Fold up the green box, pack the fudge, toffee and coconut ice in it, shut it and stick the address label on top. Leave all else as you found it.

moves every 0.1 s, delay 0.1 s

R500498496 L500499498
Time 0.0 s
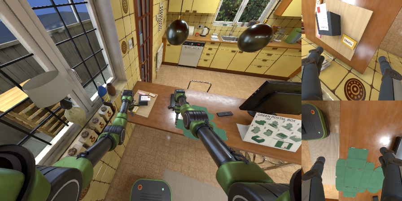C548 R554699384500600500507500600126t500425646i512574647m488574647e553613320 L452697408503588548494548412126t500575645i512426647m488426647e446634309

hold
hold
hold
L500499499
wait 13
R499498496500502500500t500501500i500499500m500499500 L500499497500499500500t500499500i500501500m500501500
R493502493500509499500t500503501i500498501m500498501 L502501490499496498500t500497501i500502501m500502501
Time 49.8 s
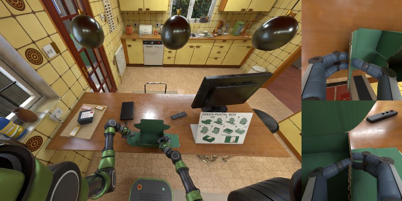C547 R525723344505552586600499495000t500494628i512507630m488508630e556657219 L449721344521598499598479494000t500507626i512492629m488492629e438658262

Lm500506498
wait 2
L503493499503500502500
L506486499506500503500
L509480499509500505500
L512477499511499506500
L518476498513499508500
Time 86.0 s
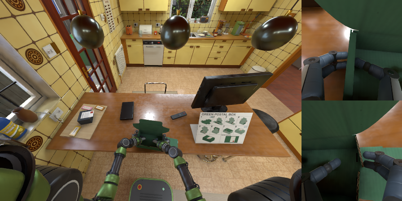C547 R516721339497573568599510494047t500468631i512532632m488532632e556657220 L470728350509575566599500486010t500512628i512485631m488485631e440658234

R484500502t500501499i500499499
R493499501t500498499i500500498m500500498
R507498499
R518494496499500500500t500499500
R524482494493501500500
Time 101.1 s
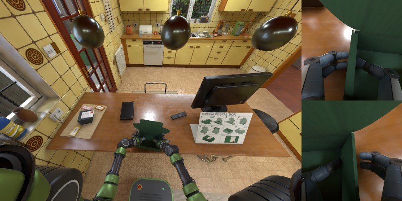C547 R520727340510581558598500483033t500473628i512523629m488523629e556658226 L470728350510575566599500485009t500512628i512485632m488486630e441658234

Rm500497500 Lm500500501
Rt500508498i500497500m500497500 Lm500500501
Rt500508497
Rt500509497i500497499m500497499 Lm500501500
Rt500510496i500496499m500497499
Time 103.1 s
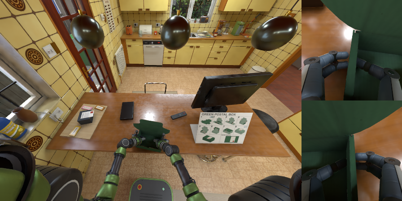C547 R520727340511581558598500483013t500484628i512514628m488514628e556658225 L470728350510575566599500485009t500512627i512485632m488487630e440658234

hold
R500499501t500513493i500491497m500491497
Rt500513492i500491496
Rt500512493m500492497
R500498500t500515490i500490495m500490495
R500497500t500516489i500489495m500489495
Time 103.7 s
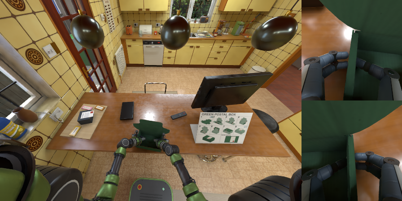C547 R521727340511581558598500483012t500484628i512513629m488513628e556658226 L470728350510575566599500485009t500512627i512485632m488487630e440658234

R500497500t500517488i500488494m500488494
Rt500518488i500487494 Lm500500499
Rm500488494
hold
hold
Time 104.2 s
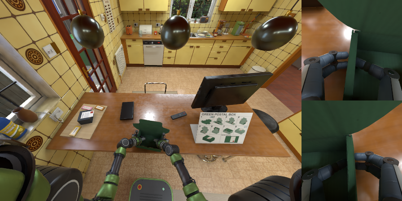C547 R521726340511581558598499483010t500485628i512512628m488512628e556658225 L470728350510575566599500485009t500512627i512485632m488486630e440658234

R500502499503501497500
R500505499506502494500t500515490i500489495m500489495
R500507498509501494500t500514491i500490495m500490496
R499508499510500496500t500513492m500491497
R499509499511500497500t500511493m500492497
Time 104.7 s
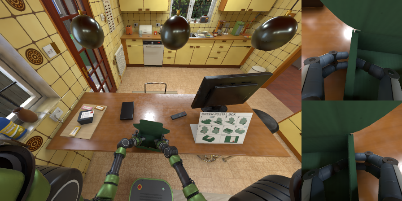C547 R521727340516577562598496481006t500488627i512512629m488511628e557658225 L470728350510575566599500485009t500512627i512485632m488486630e440658234

R499512498511499497500i500491495 Lm500501500
R499513498510499497500i500492496m500493497
hold
R499513498509498498500t500507495i500493497 L500507499m500501500
Rt500509494i500491496m500492497
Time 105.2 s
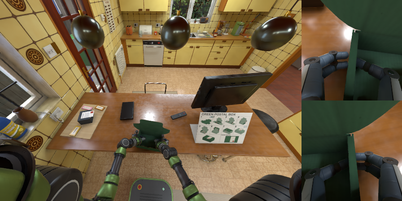C547 R521728341518574565598494479004t500490626i512511629m488511628e558658225 L470728350510575566599500485009t500512627i512485632m488486630e441658235

Rm500492498 Lt500501500
hold
hold
hold
R497514497507500505500t500510494 L500506500503504499500t500499500
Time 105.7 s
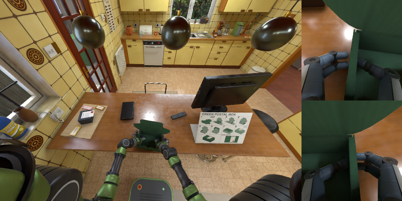C547 R523727342520572566598490481004t500489626i512511629m488510628e558658226 L470728350509575566599500486010t500513628i512485632m488487630e441658236

R497514497508500506500t500508496i500493497m500495498 L499505500502506500500
Rt500506497i500494498m500496499 L498504501501506500500
Rt500505498i500495498m500497499 L498503501501504499500
R498515495508501503500t500504498
Ri500496498m500497499
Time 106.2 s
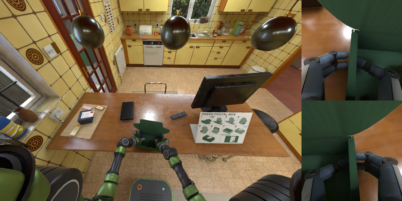C547 R522727342518571568598493481004t500489627i512511629m488510629e558658225 L470728350511576564598501482010t500512628i512485632m488487630e441658236

Rt500504498
R498515494506500503500m500498499 Lt500499499
Rt500503499i500497499
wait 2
R497512493502500505500 L499503500500501500500
R497509493498499507500 L499502499t500502501i500506499m500504500
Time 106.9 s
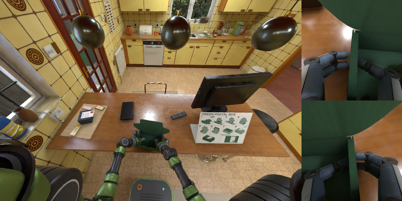C547 R522727342519570568598493480005t500488627i512511629m488510629e558658225 L470728350512575565598501482010t500513628i512485632m488487630e441658236

R496505493495499507500 L499501499499501500500
R496502494494499507500 L499500499498501499500t500502501i500506499m500504500
R498499496497497503500i500497499m500497499 L500499499t500501501i500506500
Lt500499500i500501499m500501500
R499499497 L500499499500500500500t500496498i500503497m500502498
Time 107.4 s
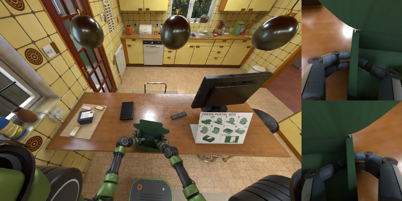C548 R521727340514578562598498480005t500489628i512511629m488511629e557658224 L469728349512577562598500481008t500515629i512490632m488489631e441658235

R499499498 L500499499500500500500t500494496i500504496m500504497
Rm500496498 Lt500495497
Li500505498m500505498
hold
hold
R499495499t500505497i500495498m500495497 L501495499t500495498i500506498m500505498
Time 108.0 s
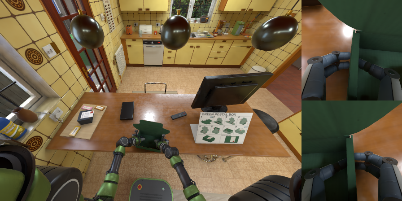C547 R521727340513577562598499481005t500489628i512511630m488511630e557658223 L469727349512577562598500481005t500513628i512490630m488490630e441658235

R499488499 L501488499i500506497
R499479499t500506497 L501479499t500494497m500506497
R500470499m500494498 L501470499
R500459499i500494498 L500459499
R500450499 L500451499
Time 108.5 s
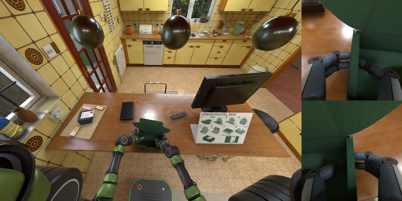C547 R521720339513577562598499481005t500489628i512511630m488511630e558657222 L469720349512577562598500481005t500512628i512490630m488490630e441658234

R500445499m500494497 L500446498
R500446499 L501446498
R500453499 L501452499
R500462499 L501461499
R499475499 L500475499
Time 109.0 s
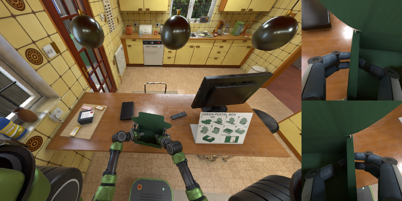C547 R521700340513577562598499481005t500489628i512511630m488511630e558657220 L469700349512577562598500481005t500512628i512490630m488490630e441658231

hold
hold
hold
hold
R500499499
B500502500
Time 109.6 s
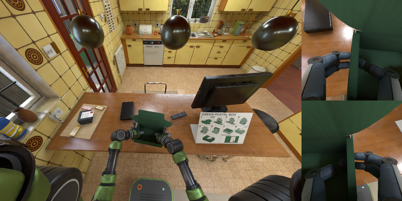C547 R521696339513577562598499481005t500489628i512511630m488511630e558657220 L469696349512577562598500481005t500512628i512490630m488490630e441658231

B501508498
B502517496
B502527494
B503536493
R495499500 B504544492
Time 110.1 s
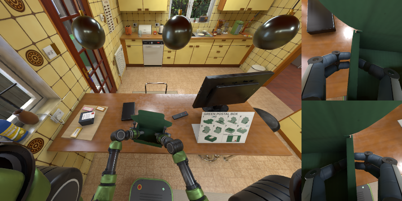C547 R520696339513577562598499481005t500489628i512511630m488511630e558657220 L468696349511577562598501481005t500512628i512491630m488490630e440658231

B504550490
B505555489
B506559488
B506563487
B506565486
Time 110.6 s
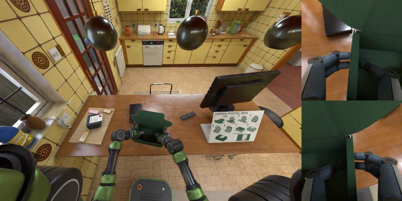C547 R521696340513577562598499481005t500489628i512511630m488511630e561657220 L469696349512577562598500481005t500512628i512491630m488490630e444658231

B506566486
B506565487
B506564487
Lt500495498m500507496 B506560488
B505556489
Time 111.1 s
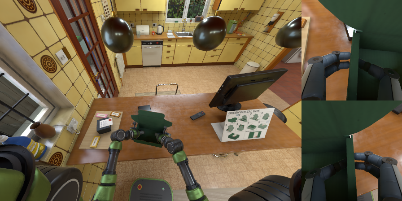C547 R521695340513577562598499481005t500489628i512511630m488511630e562657220 L469696349512577562598500481005t500512628i512491630m488490630e445658231

B504550490
B504544490
R502499498500500500500 B503536492
B502528494
B502519496
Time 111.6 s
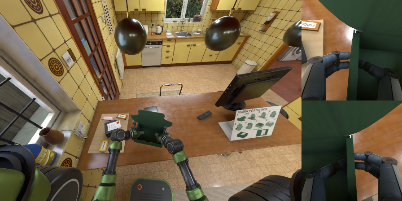C548 R522695339513577562598498481005t500489628i512511630m488511630e561657219 L470696349512577562598500481005t500512628i512491630m488490630e444658231

Rt500503499i500497499m500495497 B501510498
hold
R502500499
hold
Rt500504497i500496498m500495496
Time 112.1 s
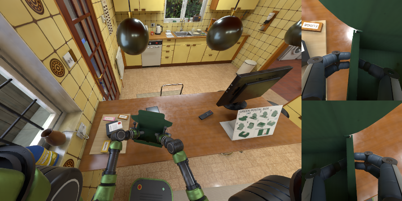C547 R521696339513577562598498481005t500489629i512511630m488511630e558657220 L469696349512577562598500481005t500512628i512491630m488490630e440658231

Rt500505497i500495498m500494496
hold
Rt500505497
hold
hold
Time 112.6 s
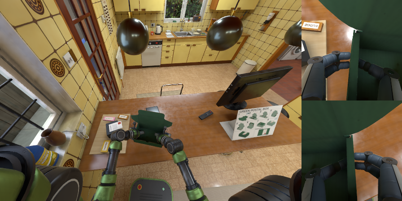C547 R521696339513577562598498481005t500489628i512511630m488511629e559657220 L469696349512577562598500481005t500512628i512491630m488490630e441658231

R501500499 L501500499
R500504499e500504500 L500504499e500504500
R500511499e500512500 L500511499e500512500
R499521499t500503498i500497499m500496497e500520500 L500521499e500520500
R500529499e500525500 L500529499e500525500
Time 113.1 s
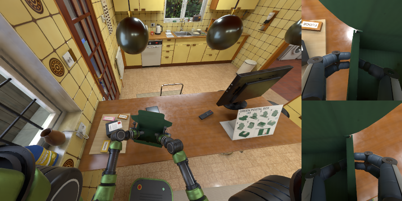C547 R521696340513577562598498481005t500489628i512511630m488511629e558656220 L469696349512577562598500481005t500512628i512491630m488491630e441657231

R500532499e500527500 L500532499e500527500
R500531499e500527500 L500531499t500495497i500505498e500527500
R500527499e500527500 L500527499e500527500
R500525499e500527500 L500525499e500527500
R500525499e500527500 L500525499e500527500
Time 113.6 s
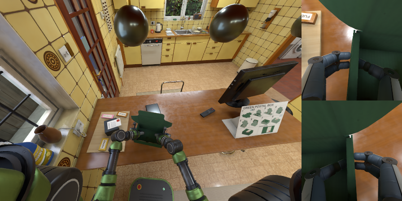C547 R521698339513577562598498481005t500488628i512511630m488511629e558656220 L469698349512577562598500481005t500512628i512491631m488491630e441657231

R500522499e500527500 L500522499e500527500
R500516499e500523500 L500515499e500523500
hold
hold
R500500499
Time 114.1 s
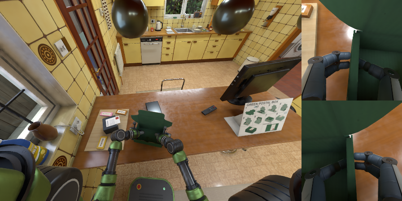C548 R521696339513577562598498481005t500488628i512511630m488511629e558656220 L469696349512577562598500481005t500512628i512491631m488491630e441658231

hold
hold
R507501501 L507502498
R515502503500499500500 L515504498500499500500
R526505504500498500500 L525506498
R534507505 L533508499500498500500
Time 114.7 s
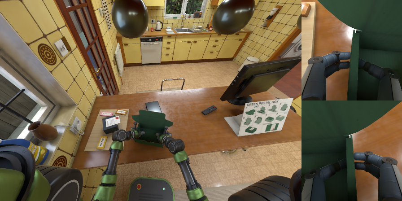C547 R524696340513577562598498482005t500488628i512511630m488511629e558657219 L472697349511578562598500482005t500512628i512491631m488491630e440658231

R539511505500498500500 L538511500500498500500
R539514505500498500500 L538514500500498500500
R531516503 L531516500
R522517502500499500500m500496498 L522517500500499499500
R513515501 L513515499
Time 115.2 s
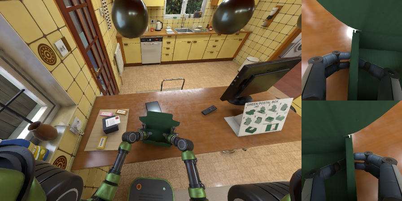C547 R538701342511577562599499485005t500488628i512511630m488511629e553657218 L485702349509578562599501484005t500513628i512491631m488491630e437658234

R508512500 L508512499
R505507500
Rt500503499i500498500m500497498 L502504499501500500500t500496498i500504499m500505497
Rt500501500i500499500m500499500 Lt500498499i500501499m500502499
R500500499t500499500i500501500m500501500 L500500499t500501500i500499500m500499500
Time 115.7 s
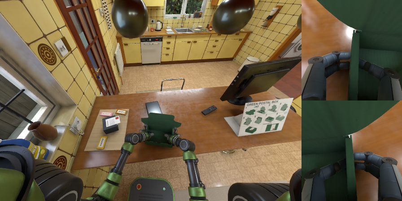C547 R541705343511577562599499485005t500488628i512511630m488511629e551657219 L488706349509578562599500485005t500513628i512491631m488491630e437658235

Rt500498500i500502500m500502500 Lt500502500i500498500m500498500
Rt500497500i500504500m500504500 L500500499500500500500t500503500i500497500m500497500
Rt500496500i500505500m500505500 Lt500504500i500496500m500496500
Rt500492500i500507500m500507500 Lt500509500i500490499m500491500
Lt500507501i500492500
Ri500504500m500504500 Lt500503501i500494500
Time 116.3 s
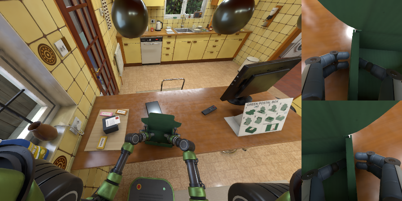C547 R541705343511577562599499485016t500483629i512516630m488516630e551657219 L488706349509578562599500485016t500518629i512485631m488486630e437658235

Rt500499501m500502501
R500497498499500500500t500499501m500502501 L500497499500500500500t500499500m500498500
R499485494495500501500 L500484496495500500500i500499500
R498472488489500503500i500501500 L500470492489501501500t500501500
R499464484485500504500 L498462488484501501500
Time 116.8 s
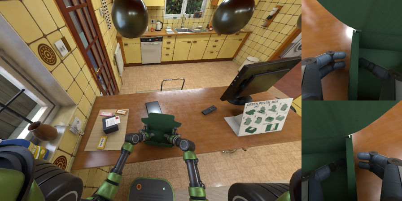C547 R541704342510578561599499485025t500478630i512520630m488521631e551657219 L488705349509579561599500485025t500521629i512480631m488479630e437658236

R500463482482500505500 L497462485481501501500
R500466481480500506500 L495465483480501501500
R501468480480499507500 L494468482479501500500
R501470479480499507500 L492471480479502500500
R503472477481498507500 L490472479479502499500
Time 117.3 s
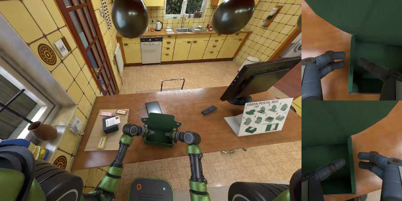C547 R540691335504591541599503485026t500478630i512521630m488521631e551658225 L487691343509591540599497484026t500522629i512479631m488479630e440659243

R504473473481498508500 L488473476480502498500
R505475472483498508500 L487475475482502498500
R504482478488499506500 L490482481487501498500
R502490487
L498496495
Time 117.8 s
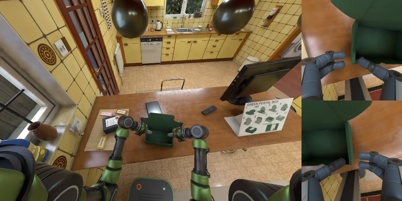C548 R541681325493598518599510486026t500478630i512521630m488521631e550659232 L483681333512598515598490483026t500522629i512479631m488479630e442659249

hold
hold
hold
Lt500502503i500498502m500498503
Lt500514511i500487510m500487511
Lt500533517i500468517m500468517
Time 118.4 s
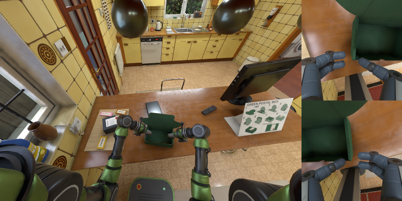C548 R541680323492598515598510486026t500478630i512521630m488521631e550659233 L482680332513598512598489483029t500524631i512478632m488478632e442659250

Lt500544513i500459514m500459514
Lt500538505i500464506m500464506
Lt500522500i500479500
Lt500510498i500486498m500487498
Lt500504500
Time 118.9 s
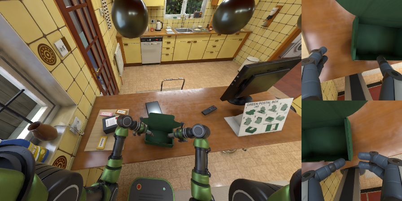C548 R541680323492598516598510486026t500478630i512521630m488521631e550659233 L482680332513598512598489483123t500572646i512432648m488432648e442659250

Lt500502500
Rt500498502i500502502m500502502 Li500499500
Rt500486511i500513511m500513511
Rt500467517i500532517m500532517
Rt500455514i500541514m500541514
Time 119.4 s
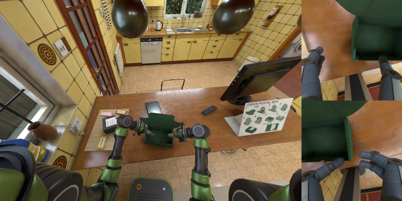C548 R541680323492598516598510486040t500470636i512528637m488528637e550659233 L482680332513598512598489483126t500575646i512426646m488427647e442659250

Rt500462505i500536506m500536506
Rt500478499
Rt500490498i500514498m500514498
hold
hold
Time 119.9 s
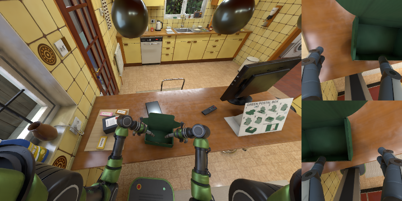C548 R541680323492598516598510486126t500426645i512571647m488571647e550659233 L482680332513598512598489483126t500575646i512426647m488427647e442659250

R507499500500503500500m500501500 L496498506506506501500
R516499501499506500500 L492497514513512503500
R528498502499511499500 L487496523520520504500
R539498503500514499500 L485495528525525505500
R553497504500519499500 L483495532527528507500
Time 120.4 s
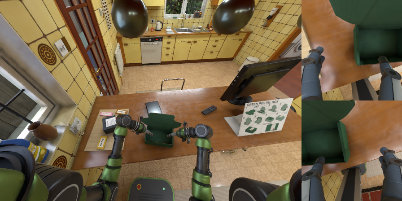C547 R547680324493599515597510478126t500425645i512574646m488574647e550659234 L480679337513596525595496468126t500575646i512426647m488427647e442659250

R562497505500522499500 L482495533528529508500
R562497504500522499500 L481496534527529510500
R556497503501520498500 L480497534526529513500
R544497502501516498500 L480498534525530515500
R532498501500512498500 L480500533524530517500
